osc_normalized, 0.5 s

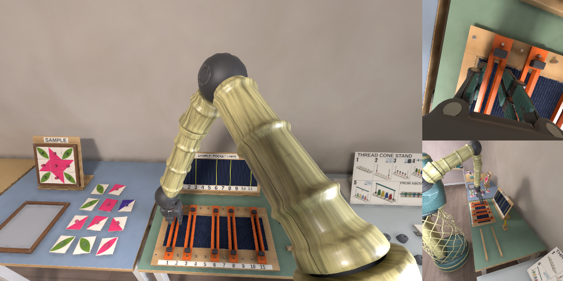R 624 71 40, 18 -4 -98, -21 -98 0, 35. Base. Camera 137 -15 833, 80 -14 -59, -17 -99 0

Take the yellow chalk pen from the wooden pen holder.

[-0.001, 0.000, 0.089, 0.000, 0.000, 0.000, 0.18, 0.000, 0.000, 0.000]
